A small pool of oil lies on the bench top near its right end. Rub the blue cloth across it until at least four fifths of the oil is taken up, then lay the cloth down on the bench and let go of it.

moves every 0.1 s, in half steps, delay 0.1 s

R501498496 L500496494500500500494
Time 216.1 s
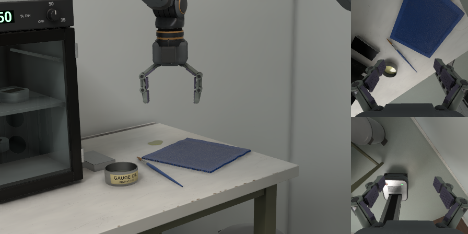C514 R666578637500600500599500489106e658518556 L496573589500600500599500490106e470482519

L501498496501498501500e500520492
L504500499503492500487e503550480
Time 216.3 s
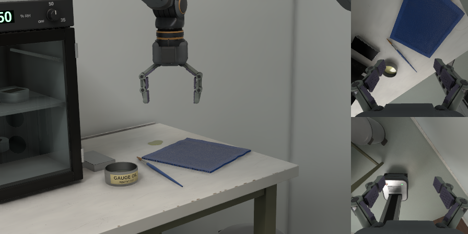C514 R666578637500600500599500489106e658518556 L496573589500600500599500490106e470482519

L510506504504482501500
L514514509508470503491
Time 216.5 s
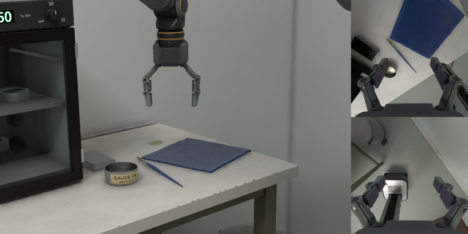C514 R666578637500600500599500489106e658518556 L497573589500600501600500492093e470485518

L518520513510460504500
L521522516510458504489
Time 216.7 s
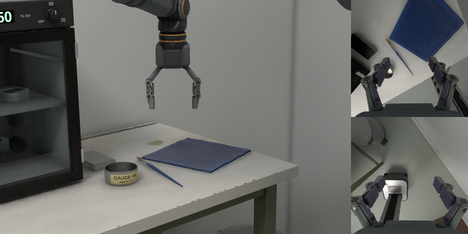C514 R666578637500600500599500489106e658518556 L498575591499600503600501503085e472495515

L523522517510456504500
R501498499 L524522518510458504489
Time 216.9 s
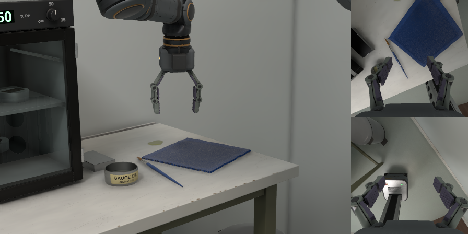C514 R666578637500600500599500489106e658518556 L500577592498600506599501516078e475504513

L521522518513456504500
L521522518513458504500
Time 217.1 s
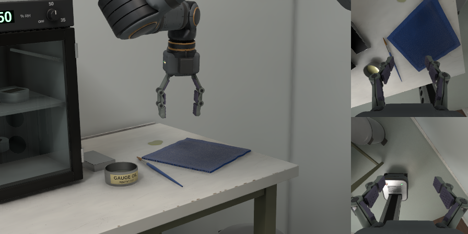C514 R666578637500600500599500489106e658518556 L502580594495600508595502530070e479513512

L520522517513458504500
L521520518510458504500
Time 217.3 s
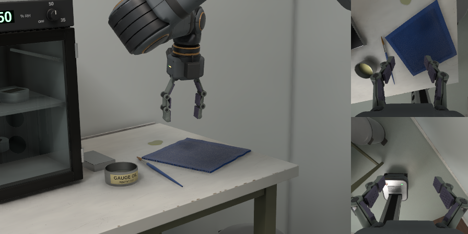C514 R666578637500600500599500489106e658518556 L503582596493599511591502542070e484519512

L520520517510460504500
L518518516508464503500
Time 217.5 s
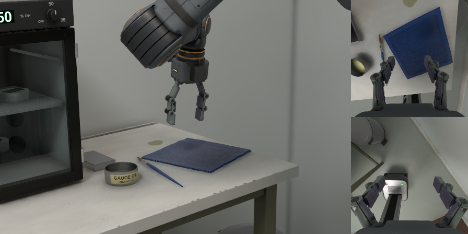C514 R666578637500600500599500489106e658518556 L505584598490599513584501554070e489525512

L514514511508472503500
L510508507506480503500
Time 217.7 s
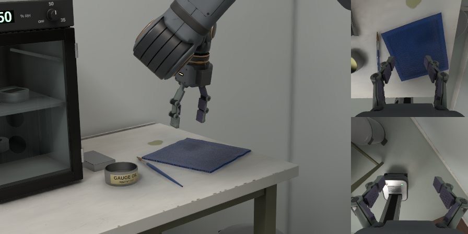C514 R666578637500600500599500489106e658518556 L507586600488598514577501563070e494531512

L506504503504488501500
R501498496
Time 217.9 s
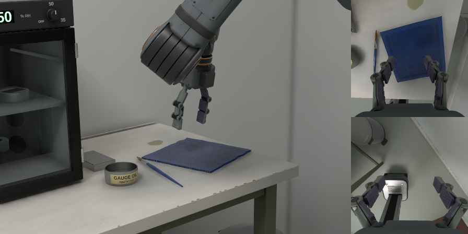C514 R666578637500600500599500489106e658518556 L508587601486598515573500568070e497533512

hold
hold
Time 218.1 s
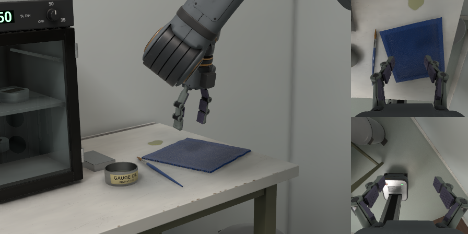C514 R666578637500600500599500489106e658518556 L508587601486598515572500569070e498534512

hold
hold
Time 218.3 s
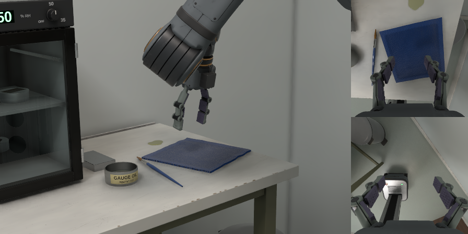C514 R666578637500600500599500490106e658518556 L508587601486598515573500569070e498534512

hold
L500496494
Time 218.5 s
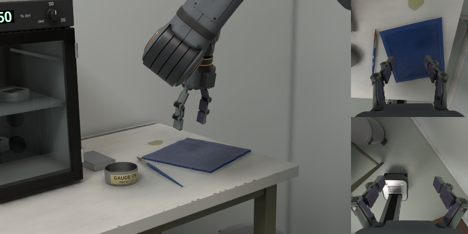C514 R666578637500600500599500489106e658518556 L508587601486598515573499569070e498534512

hold
L501496496
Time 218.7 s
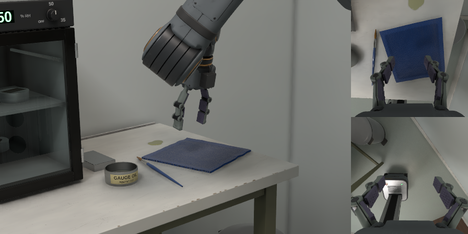C514 R666578637500600500599500489106e658518556 L508587601486598515573500569070e498534512

hold
hold
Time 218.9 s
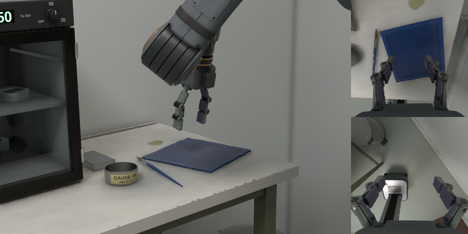C514 R666578637500600500599500489106e658518556 L508587600486598515573499569070e497533512

hold
L507516501
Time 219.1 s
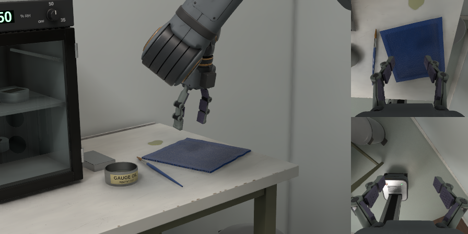C514 R666578637500600500599500489106e658518556 L508587600486598515573500569070e498533512

L514536506
L521560510499500501500
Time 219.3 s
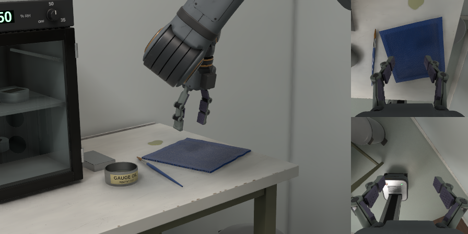C514 R666578637500600500599500489106e658518556 L508588601486598515573499569070e498534512

L525570511
L521570510
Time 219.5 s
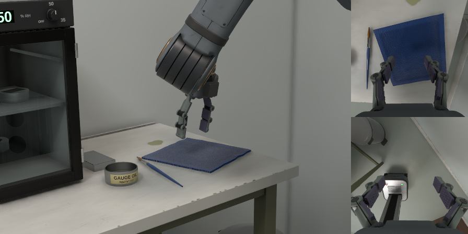C514 R666578637500600500599500489106e658518556 L510594602486598515573500569070e503538513

L514560506
L507542501
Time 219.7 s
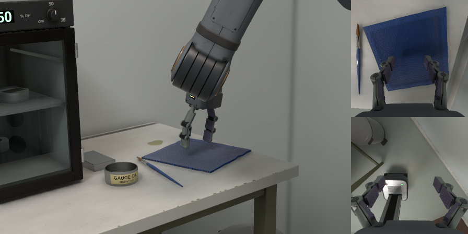C514 R666578637500600500599500489106e658518556 L512601603486598514573501569070e510541514

L503526497
hold
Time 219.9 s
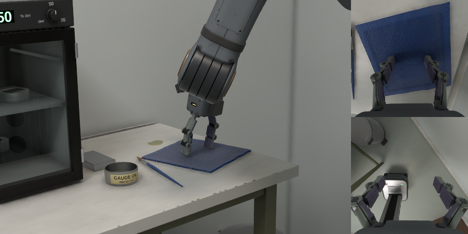C514 R666578637500600500599500490106e658518556 L512605603485598514573501569070e513543514

L500502497
hold
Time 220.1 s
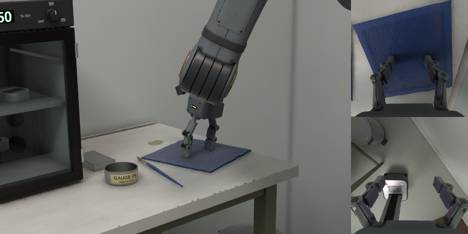C514 R666578637500600500599500489106e658518556 L512606603485598515573500569070e513543514

hold
hold
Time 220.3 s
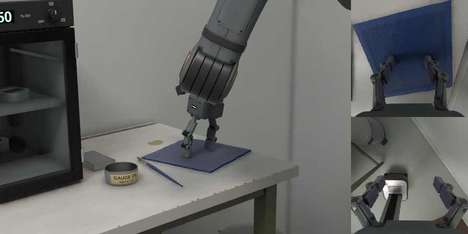C514 R666578637500600500599500489106e658518556 L512606603485598515573500569070e513543514

L499502499
L499502499500500500490
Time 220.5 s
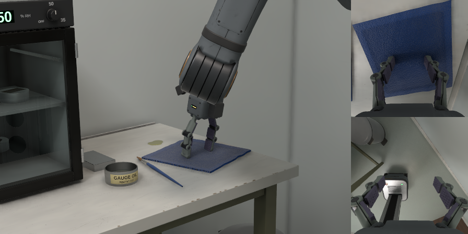C514 R666578637500600500599500489106e658518556 L512606603485598515573500569070e513543514

L497502500500500500490
L497502500500500500490
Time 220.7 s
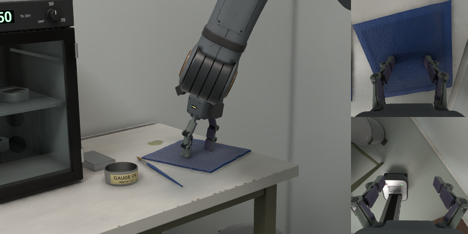C514 R666578637500600500599500489106e658518556 L512606603486598515573500569068e513543514

L497504500500500500490
L497506500500500500490
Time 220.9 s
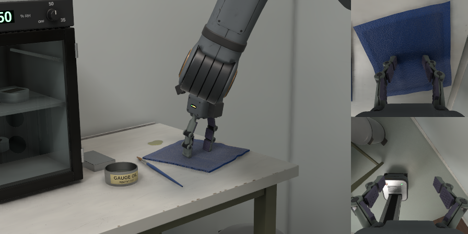C514 R666578637500600500599500489106e658518556 L512605604486598515573500569061e513543514

L496506499499500501490
L497506497499500501490
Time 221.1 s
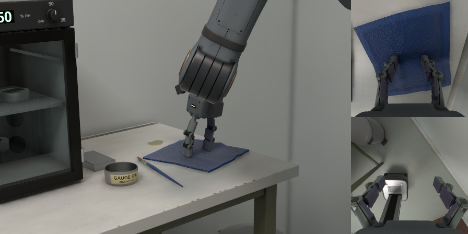C514 R666578637500600500599500489106e658518556 L512605604486598516573499569052e513543514

L497506497499500501490
L497504497
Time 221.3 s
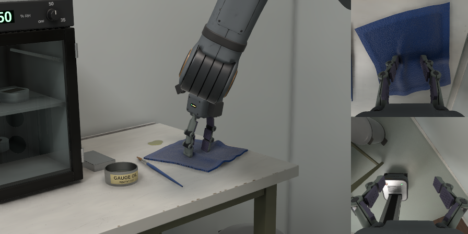C514 R666578637500600500599500489106e658518556 L512605604486598515573500569051e513543514

hold
hold
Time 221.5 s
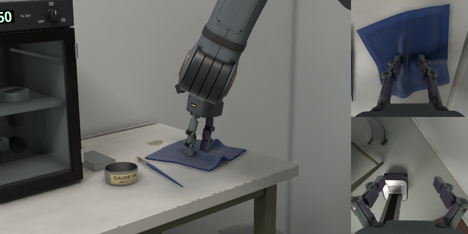C514 R666578637500600500599500489106e658518556 L512605604486598515573500568041e513543514

hold
L497504497500500500490
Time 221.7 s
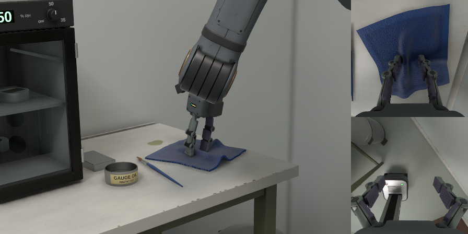C514 R666578637500600500599500489106e658518556 L512605604486598515573500569041e513543514

L497504497500500500490
L496504499500500500490
